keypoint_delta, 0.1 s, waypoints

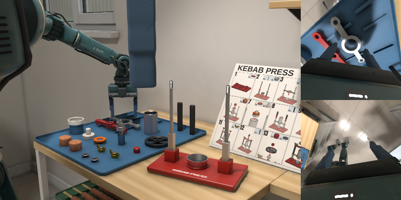R -9 43 327, 0 100 0, 3 0 -100, 110. L -114 372 1298, 0 100 -1, 100 0 -2, 80. Base. Camera 425, -1 24 97, 100 2 0

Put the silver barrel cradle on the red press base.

R500500500 L500504500501500499501501499 B500500500
